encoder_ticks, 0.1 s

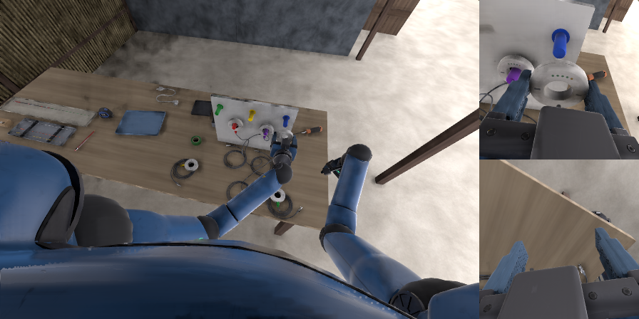R joints 13 19 83 0 -101 37, 538 -325 126, 0 0 -100, -77 -64 0, 94. L joints -41 12 90 -55 -49 56, 618 -65 272, 96 -1 -29, -1 -100 -1, 73. Torso joints 792. Base. Camera 96 15 902, 50 11 -86, 22 -97 0
2202,2260,2987,2048,899,2467,94,1584,2181,3074,1422,1488,2687,73,792,0,0,2048

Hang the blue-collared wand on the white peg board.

2201,2261,2986,2048,899,2467,94,1608,2205,3069,1452,1498,2654,63,792,0,0,2048
